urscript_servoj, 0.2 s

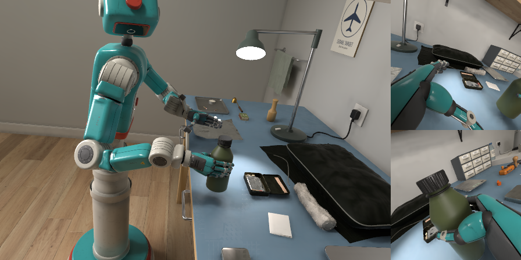R joints -10 23 33 121 52 -35 61, 358 -298 111, 80 55 -23, 57 -82 5, 52, tips 10 2 82, 14 65 83, 3 63 83, -8 64 80, -18 64 70. L joints 50 26 -78 122 -22 -54 146, 336 -95 119, 25 -94 -24, -97 -24 -6, 63, tips 10 25 70, 14 -88 70, 3 -88 71, -8 -88 68, -21 -83 54. Torso joints 260. Camera 202 -912 481, 11 90 -42, 99 -6 12
servoj([-0.1751, 0.4018, 0.5780, 2.1040, 0.9067, -0.6037, 1.0585]) # right
rq_move(46) # right
set_thumb([0.010, 0.002, 0.082]) # right
set_index([0.014, 0.065, 0.083]) # right
set_middle([0.003, 0.063, 0.083]) # right
set_ring([-0.008, 0.064, 0.080]) # right
set_little([-0.018, 0.064, 0.070]) # right
servoj([0.8707, 0.4456, -1.3658, 2.1369, -0.3787, -0.9409, 2.5557]) # left
rq_move(0) # left
set_thumb([0.010, 0.025, 0.070]) # left
set_index([0.014, -0.088, 0.070]) # left
set_middle([0.003, -0.088, 0.071]) # left
set_ring([-0.008, -0.088, 0.068]) # left
set_little([-0.021, -0.083, 0.054]) # left
set_torso([0.260])

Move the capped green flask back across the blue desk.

servoj([-0.2082, 0.4597, 0.6633, 2.0120, 1.0022, -0.5499, 1.0237]) # right
rq_move(108) # right
set_thumb([0.013, 0.050, 0.063]) # right
set_index([0.014, 0.038, 0.083]) # right
set_middle([0.003, 0.049, 0.081]) # right
set_ring([-0.008, 0.055, 0.081]) # right
set_little([-0.018, 0.062, 0.071]) # right
set_middle([0.003, -0.088, 0.070]) # left
set_little([-0.021, -0.084, 0.054]) # left
